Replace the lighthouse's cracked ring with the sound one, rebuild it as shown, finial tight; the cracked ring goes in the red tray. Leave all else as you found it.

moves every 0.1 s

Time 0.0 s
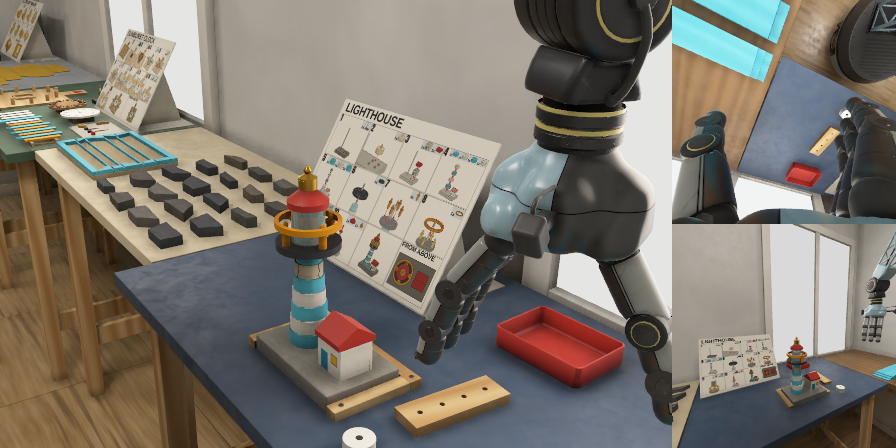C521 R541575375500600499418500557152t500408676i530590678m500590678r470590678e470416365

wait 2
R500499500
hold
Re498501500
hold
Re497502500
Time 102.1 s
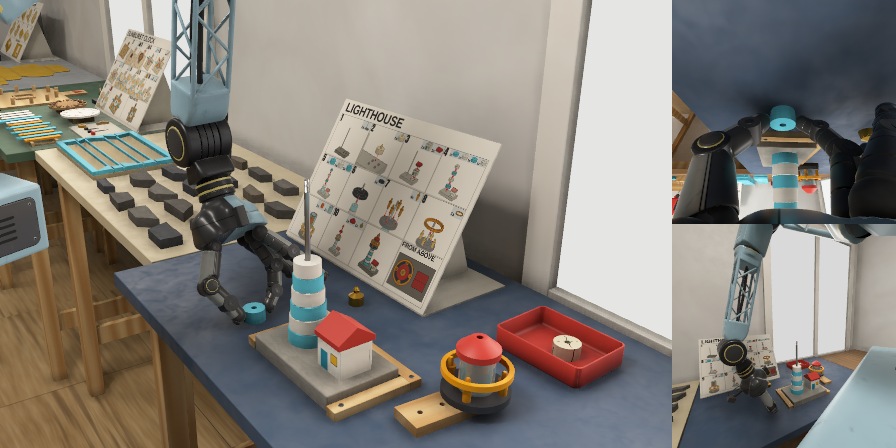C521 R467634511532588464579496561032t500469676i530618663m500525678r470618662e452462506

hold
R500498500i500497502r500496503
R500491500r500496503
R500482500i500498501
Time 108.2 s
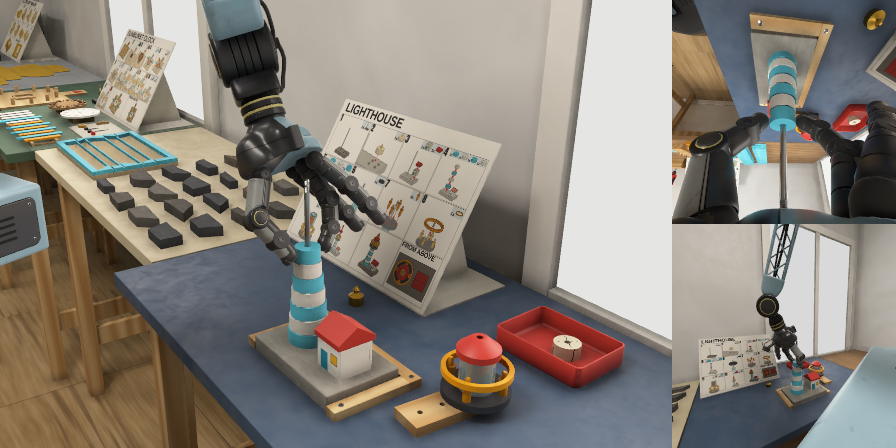C521 R489596485532588464579496561038t500466676i530611668m500528678r470611668e439432468

Ri500509493m500508500r500509493
Rt500497500i500510492r500510492
Ri500509493r500508493
Rr500506495
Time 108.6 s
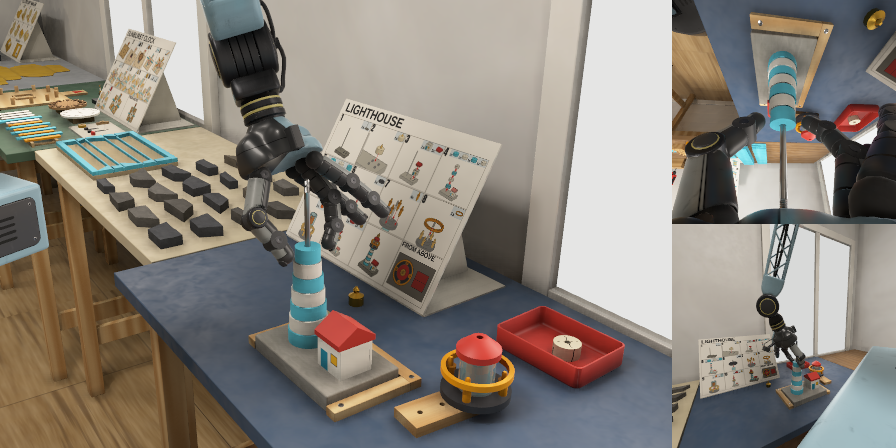C521 R489596485532588464579496561049t500462676i530623659m500535678r470622659e439432468

R500497500i500503497
R500495500i500501499
R500495500
hold
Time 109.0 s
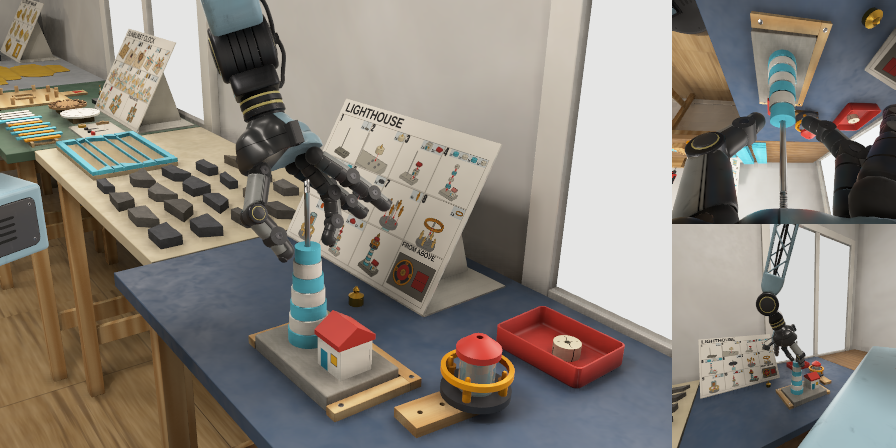C521 R489595485532588464579496561049t500462676i530624657m500535678r470624657e438431468

hold
hold
Rt500497501i500499501m500503500r500499501
Rt500484505i500491508m500516504r500491508
Rt500464505i500479515m500536504r500479515
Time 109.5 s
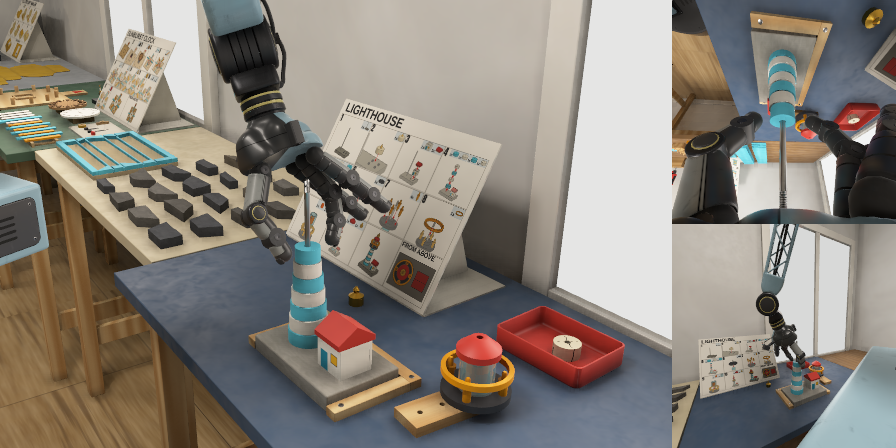C521 R489595485532588464579496561068t500453679i530620661m500545681r470620662e438431468

Rt500453500i500474517m500541501r500471518
Ri500478513m500537496r500476513
Ri500485507m500522495r500486507
Rt500487495
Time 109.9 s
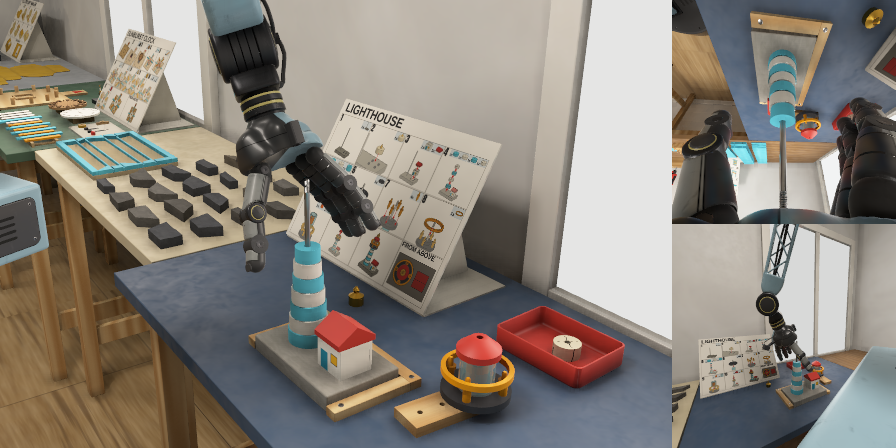C521 R489595485532588464579496561151t500413678i530593677m500588679r470592678e438431468

Rt500492497
Rt500495498m500502499r500499500
R502497498501498500500t500502499i500496500m500497500r500496500
R506491496502495501500t500507500i500493500m500493500r500493500
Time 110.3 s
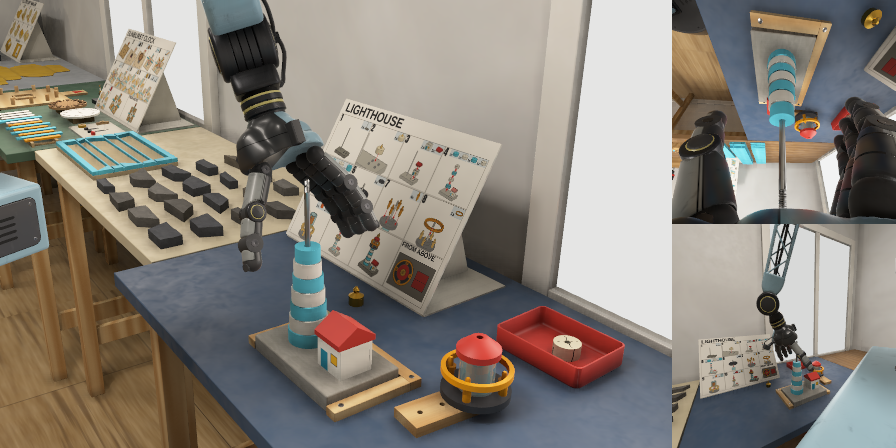C521 R490594485532588465578496562152t500410676i530588678m500587678r470588679e437430467

R513485491503490503500t500509500i500491500m500490500r500491500
R522480486505485504500t500510500i500490500m500490500r500490500
R528481483506482505500t500509500i500490500m500490500r500490500
R530487482505482505500t500508499i500490499m500490499r500490499
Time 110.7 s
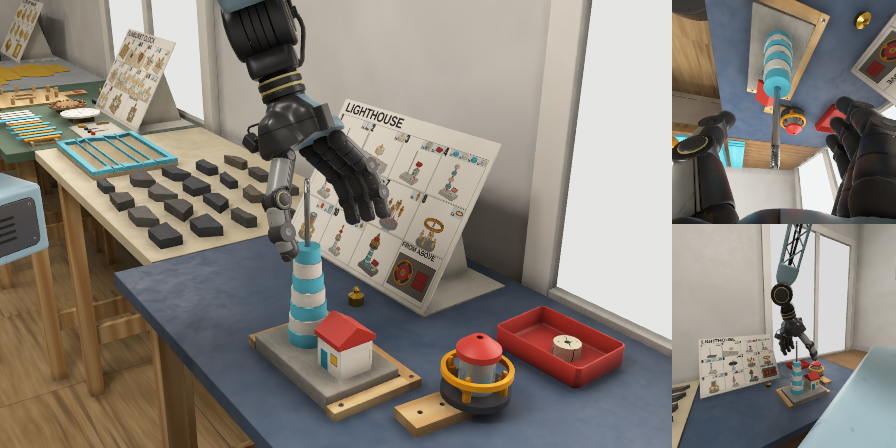C521 R499587479533592478564496577129t500421676i530574679m500574678r470575679e432425456

R530494483504483506500t500507499i500490499m500490499r500490499
R531498483504484506500t500506500i500490500m500490500r500490500
R531502482504485505500t500507500i500495500m500495500r500496500e517507464
R529506483504485505500t500508500i500496500m500497500r500496500e522511462
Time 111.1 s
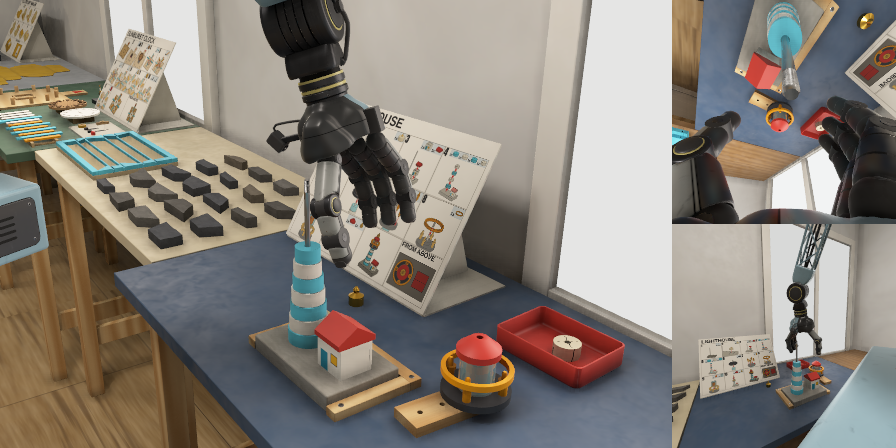C521 R511587473529595489545497589111t500429676i530564678m500564678r470565678e435426444

R528509484503484506500t500499500m500498500r500499500e523514463
R529510484503484506500t500499500i500497500m500497500r500497500e525517463
R530513483503483506500t500501500i500499500m500499500r500499500e529523458
R531515482503483507500t500506500
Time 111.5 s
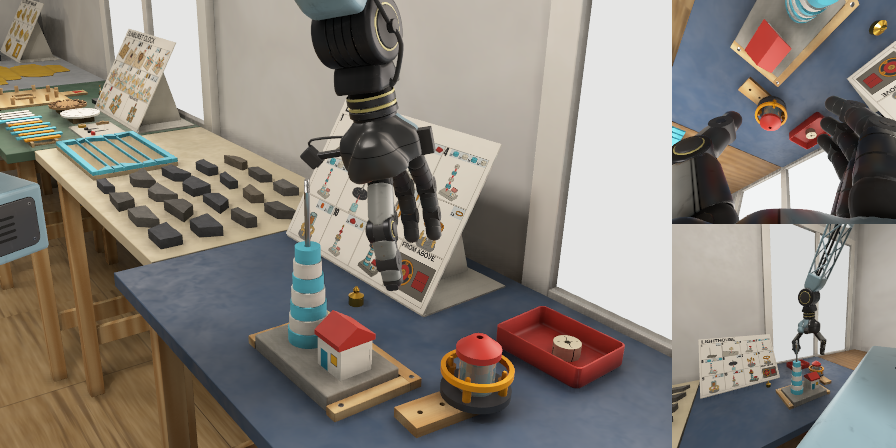C521 R522592466521598498524497597108t500430676i530562678m500562678r470563678e446433428

R532518482502482508500t500505500i500499500m500499500r500499500
R533520482501480508500t500504500r500498500
R534523481500479508500t500501500i500501500m500501500r500501500e533540467
R534524481500479508500t500501500i500501500r500501500e532540478
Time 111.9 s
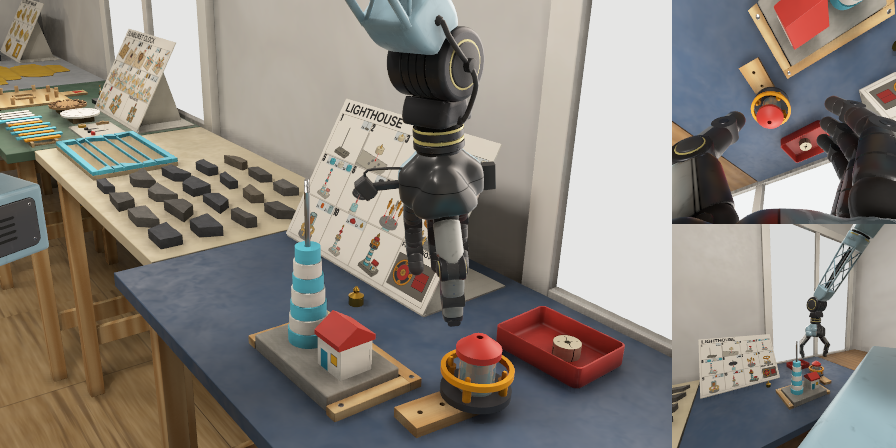C521 R536600458508600503496497600104t500434676i530562678m500562678r470562678e460449410

R532523483500479508500e531541482
R525519486499483506500e525535484
R517513489499489504500
R508506496499495501500
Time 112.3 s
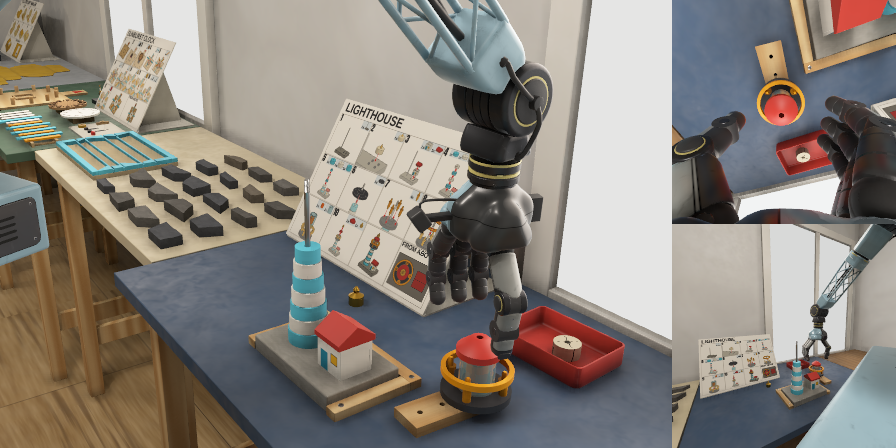C521 R545607453499600503476496597104t500434676i530562678m500562678r470563678e470463403

hold
R500500500
hold
hold
hold
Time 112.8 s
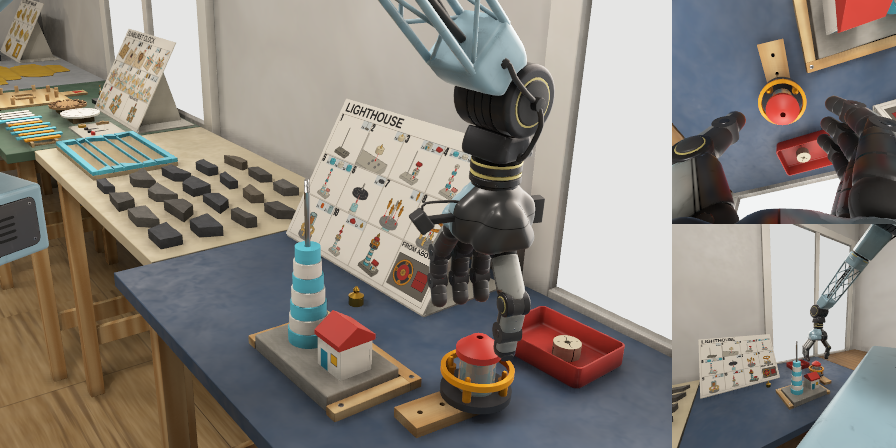C521 R545607453499600503475497597104t500434676i530562678m500562678r470563678e471464403

R500507500
R500515499
R499527499
R499534500
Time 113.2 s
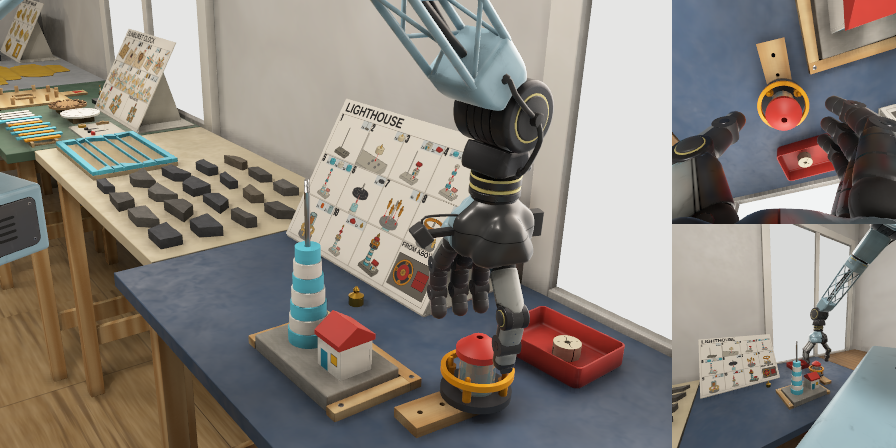C521 R545613453499600503475497597105t500434676i530562678m500562678r470563678e473467404

R499538500
R500538500
R500532499e513521502
R500525501
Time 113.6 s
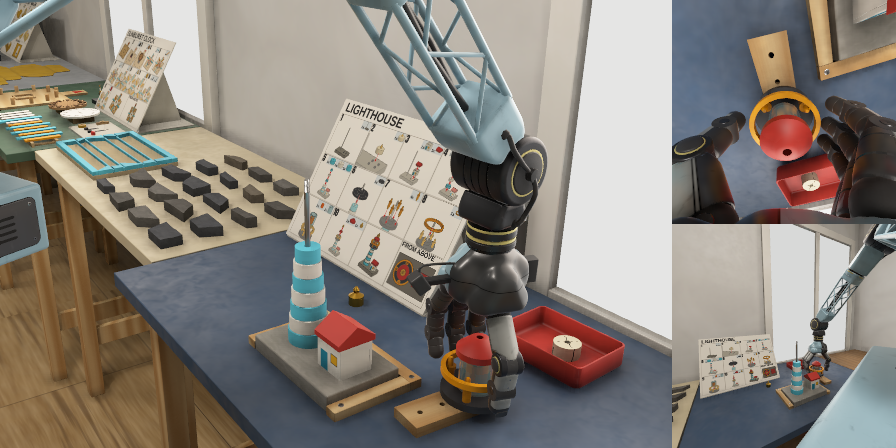C521 R545628453499600503475497597105t500434676i530562678m500562678r470563678e480476405

R499517500
R499512500
R500507500
hold
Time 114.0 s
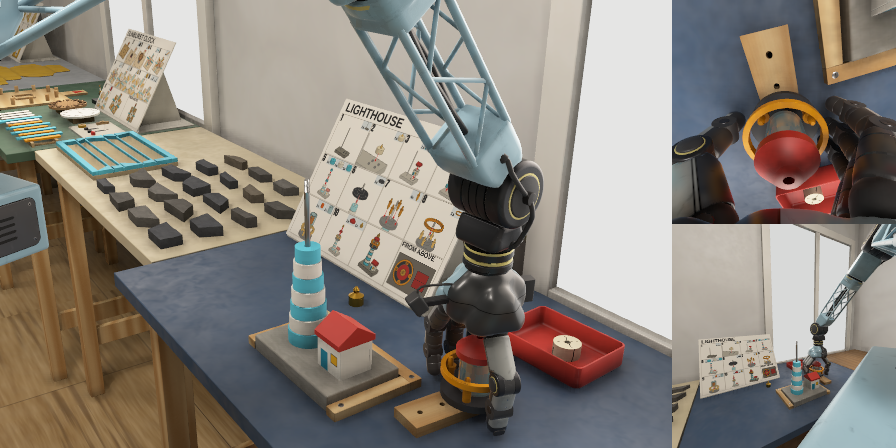C521 R545634453499600503475497597105t500434676i530562678m500562678r470563678e482480406

hold
Rt500502500i500498500m500498500r500499500
Rt500506500i500494500m500494500r500495500
Rt500509500i500491500m500491500r500492500
Rt500511500i500489500m500489500r500490500
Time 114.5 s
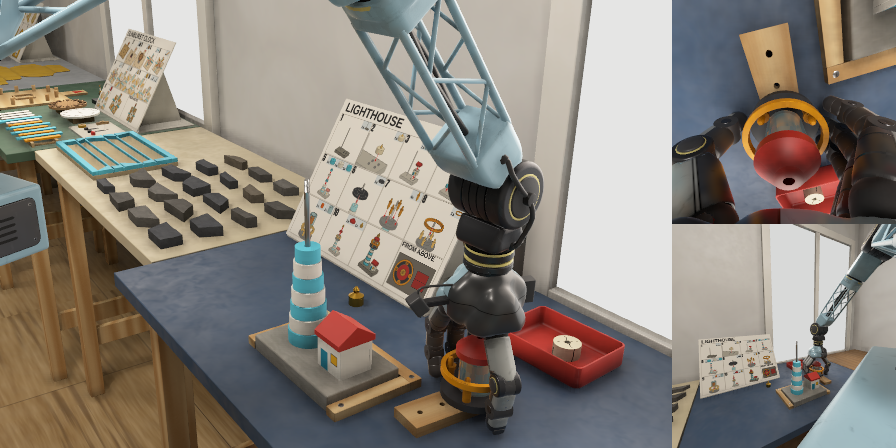C521 R545634453499600503475497597095t500439676i530557678m500557678r470559678e482479406

Ri500494500m500494500r500490500
Rt500495500i500495500m500501500r500495500
Rt500496500i500499500m500499500r500501500
Rt500509500i500494500m500492500r500496500
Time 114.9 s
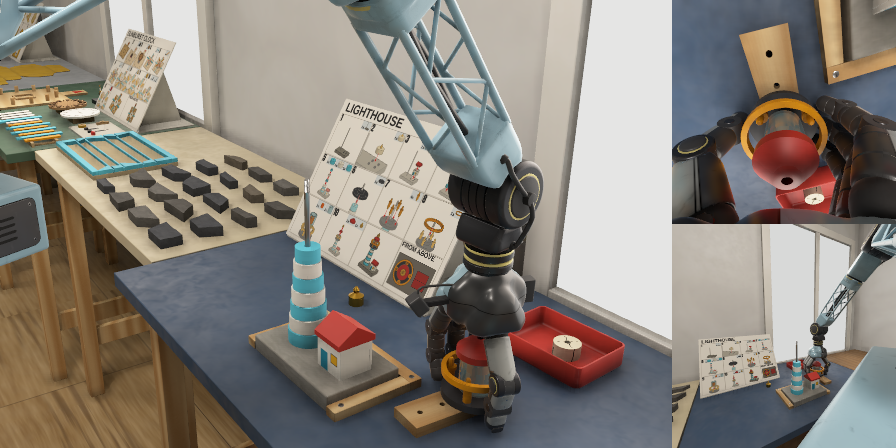C521 R545634453500600503475497597092t500440676i530550678m500555678r470551678e482479406

Rt500524498i500488499m500485499r500489499
Rt500533495i500484498m500482498r500484498
R499499500t500529495m500480498
R499494500t500529495i500486498m500475497r500485498
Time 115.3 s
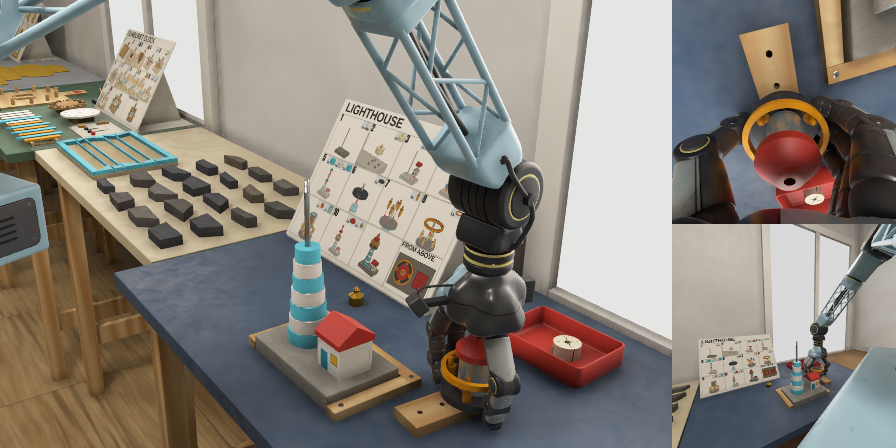C521 R545634453499600503475497597085t500446676i530544677m500555678r470546678e482479406

R500489500t500524497i500488499m500479499r500487499
R500487500t500520498i500490499m500482499r500489499
R500488500t500518498i500492499m500484499r500491499
R500492500t500516498i500493499m500482499r500492499
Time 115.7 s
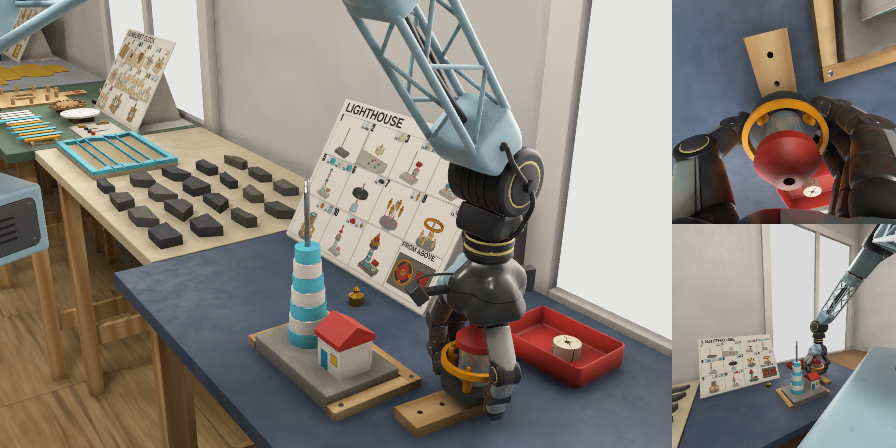C521 R545630453500600503475497597086t500445676i530544678m500554678r470546678e480477406

Rt500516499m500483499
Rt500516499i500494500r500493500
Rt500516499m500484499
R500498500
R500493500
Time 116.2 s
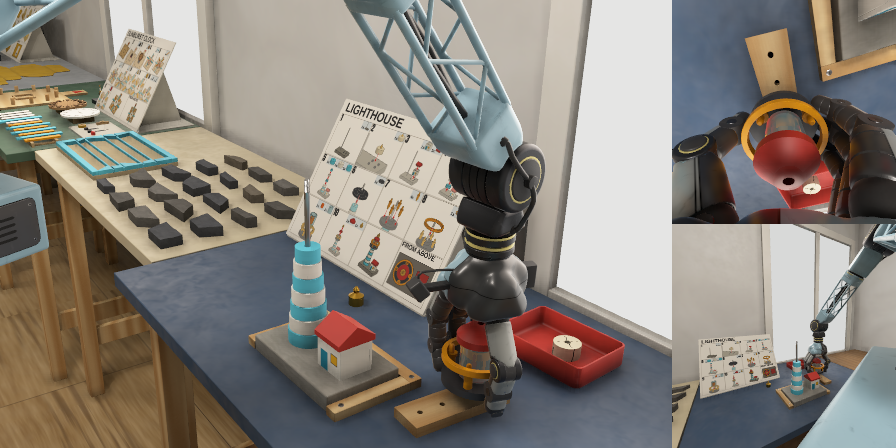C521 R545629453499600503475497597086t500444676i530544678m500554678r470546678e480476405

R500487500
R499480500
R499475500r500494499
R500472501t500515499m500485499e489486495
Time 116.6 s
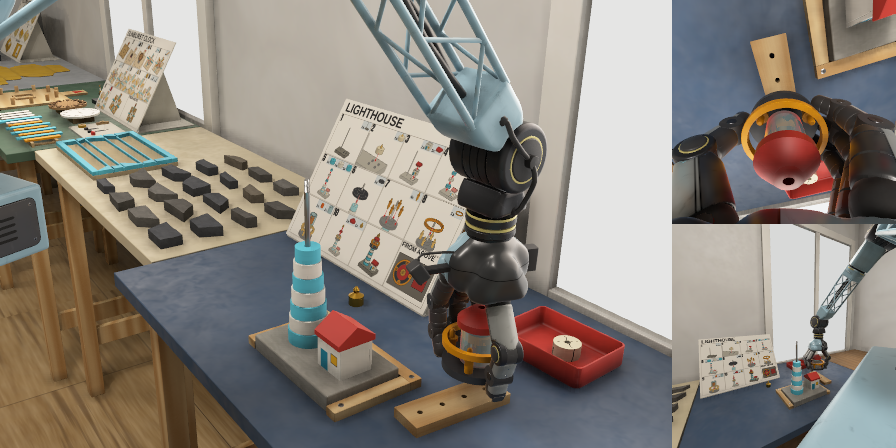C521 R545622453500600503475497597086t500444676i530544678m500554678r470546678e477471405

R500472501
R500472499
R500472500
R498473501
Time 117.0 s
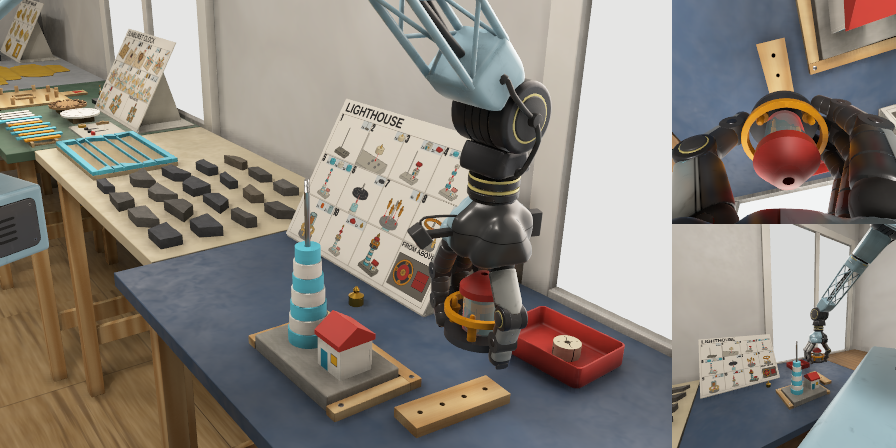C521 R545610453500600503475497597086t500444676i530544678m500554678r470546678e472465404

R496473504500501501500
R489473508500503501500
R482472512500506500500
R474470517500508500500
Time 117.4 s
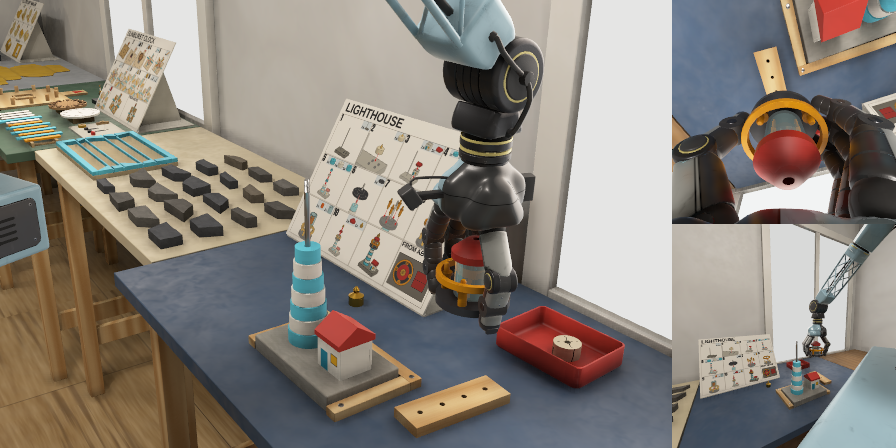C521 R541599456500600503479497598086t500444676i530544678m500554678r470546678e466457405

R468467522500510501500e475469513
R465466525500511501500e473468515
R464466525500512501500e471467517
R464466525500512501500e469468518
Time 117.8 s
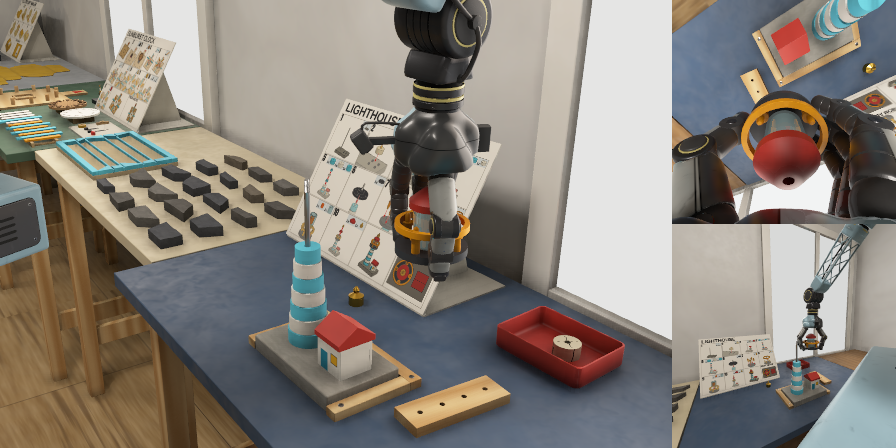C521 R527586465500600503495497600086t500444676i530544678m500554678r470546678e454443412

R464466525500511501500
R465467524500511501500
R466468524500511501500
R470472521500509501500
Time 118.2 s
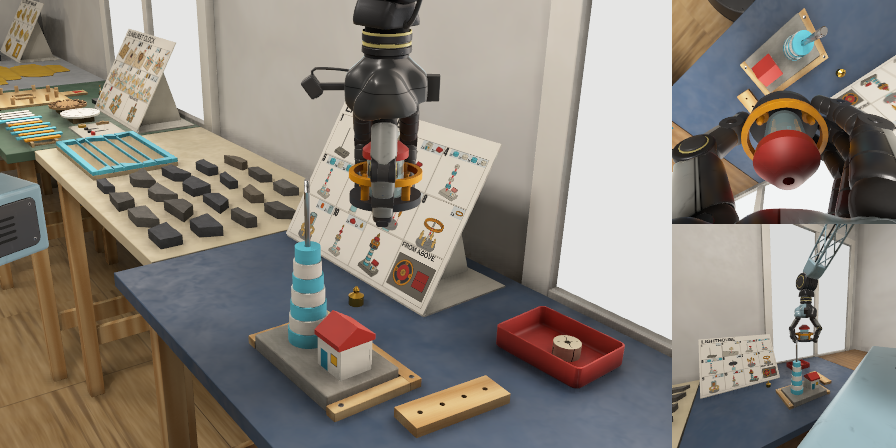C521 R513573475501600503511497599086t500444676i530544678m500554678r470546678e440431420

R475477517500508501500
R482484512501506501500
R489489509
R495494504500501501500
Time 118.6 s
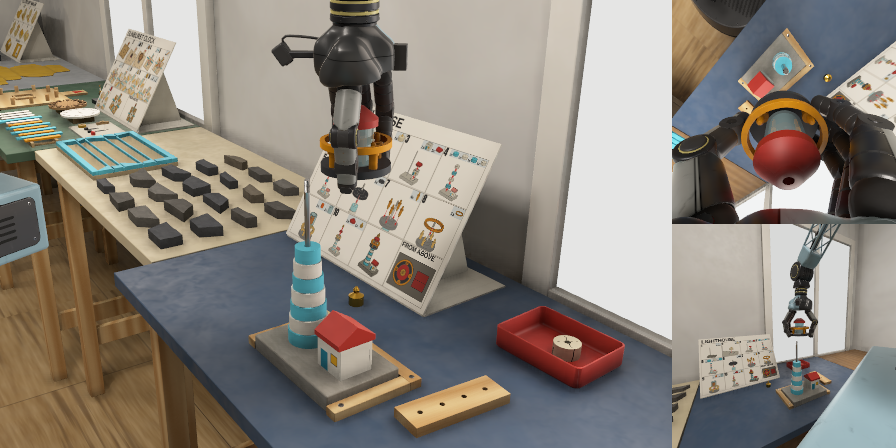C521 R505565481501600503519497598086t500444676i530544678m500554678r470546678e431425425

hold
hold
hold
R494500501
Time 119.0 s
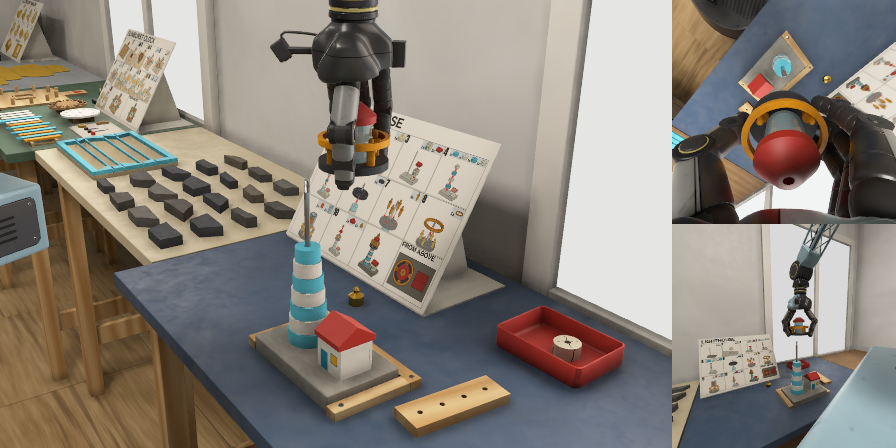C521 R505565481501600503519497598086t500444676i530544678m500554678r470546678e431425425

R487500502
R480500503e487494501
R476500504
R474501504501500500500
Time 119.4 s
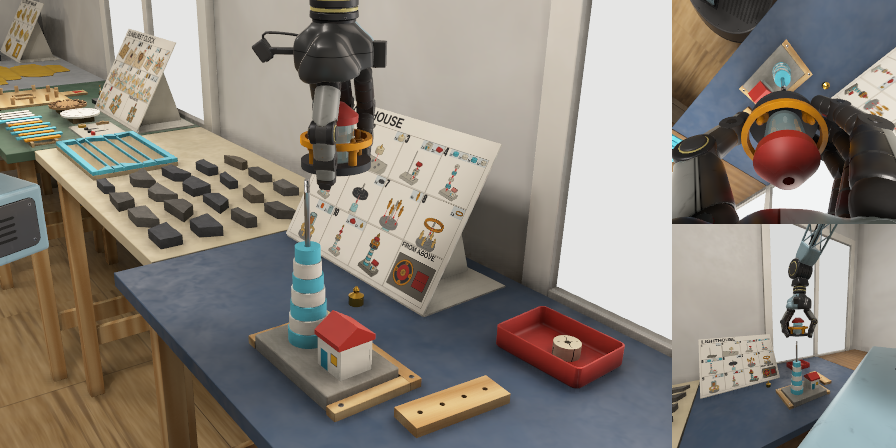C521 R498565482501600503519497598086t500444676i530544678m500554678r470546678e426423426

R475501504
R481503503
R488506502
R495508502
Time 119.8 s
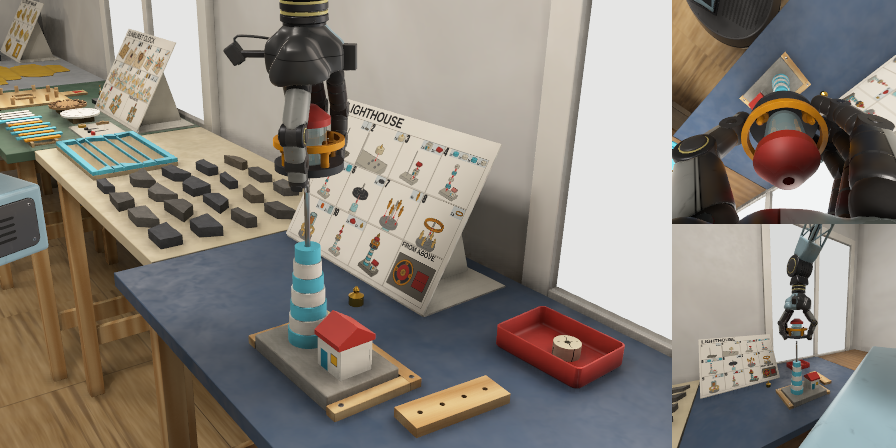C521 R490567483501600503519496598086t500444676i530544678m500554678r470546678e421420428

R498507501
R499504500
hold
hold
